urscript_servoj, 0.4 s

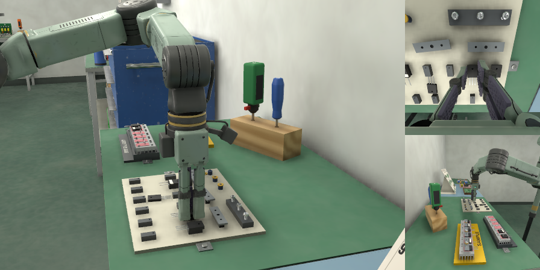R joints -15 104 97 106 78 79 -90, 615 -297 792, 0 0 -100, 3 -100 0, 19. Torso joints 597. Base. Camera 499 -941 1130, 20 93 -30, 98 -22 -1
servoj([-0.2663, 1.8144, 1.6980, 1.8525, 1.3686, 1.3814, -1.5792])
rq_move(214)
set_torso([0.597])
set_base([0.000, 0.000, 0.0000])

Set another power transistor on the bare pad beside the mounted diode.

servoj([-0.3742, 1.8794, 1.6069, 1.9172, 1.2905, 1.4316, -1.5456])
rq_move(230)
